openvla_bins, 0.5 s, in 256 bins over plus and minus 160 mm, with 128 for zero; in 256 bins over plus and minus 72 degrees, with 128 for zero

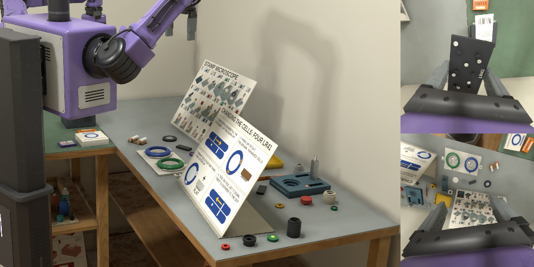R -68 -331 1990, -4 95 31, -72 -24 65, 94. L -426 -355 2398, -4 95 31, -99 1 -14, 75. Base. Camera 742, 4 -95 -31

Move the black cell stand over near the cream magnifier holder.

128 128 128 128 128 128 255 162 204 102 128 118 125 174 128 128 128
